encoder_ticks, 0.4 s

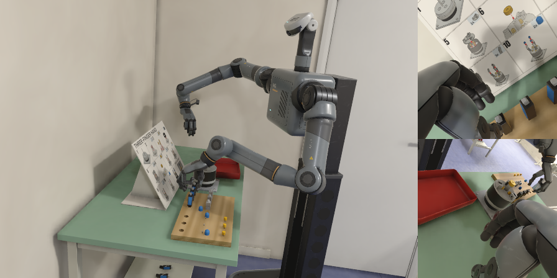R joints 57 93 -82 82 142 -76 -115, 427 -478 171, -1 1 -100, -18 98 1, 36, tips 17 20 123, 26 73 125, 6 73 124, -13 40 66. L joints 5 28 -40 116 5 -69 34, 493 94 102, 0 1 -100, -96 28 1, 31, tips 17 -23 124, 26 -71 125, 6 -71 125, -13 -40 67. Torso joints 761. Base. Camera 692 1313 679, -20 -94 -29, -98 18 8
2693,3102,1111,2984,3660,1182,740,36,17,20,123,26,73,125,6,73,124,-13,40,66,2106,2367,1596,3369,2106,1262,2430,31,17,-23,124,26,-71,125,6,-71,125,-13,-40,67,761,0,0,2048

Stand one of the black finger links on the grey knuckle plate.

2694,3102,1111,2986,3657,1184,743,36,17,20,123,26,72,125,6,72,124,-13,40,66,2099,2367,1593,3355,2099,1281,2431,31,17,-23,124,25,-71,125,6,-70,125,-13,-40,66,761,0,0,2048
